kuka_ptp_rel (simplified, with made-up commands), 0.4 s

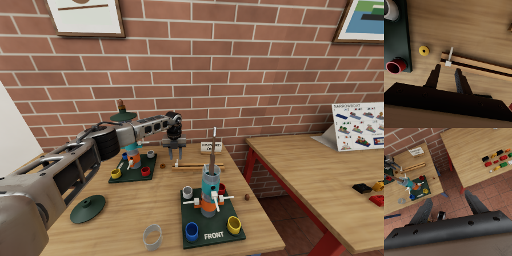R joints 143 74 -88 120 -66 97 33, 342 -267 437, 54 20 -82, 35 -94 0, 79. L joints 81 37 -84 53 -96 86 41, 579 323 83, 0 0 -100, 42 -91 0, 35. Torso joints 315. Base. Camera 124 36 500, 83 36 -43, 40 -92 0

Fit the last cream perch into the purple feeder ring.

L: PTP_REL {A1 -2.09, A2 -1.19, A3 -0.29, A4 -2.19, A5 -0.37, A6 -2.37, A7 -1.33}
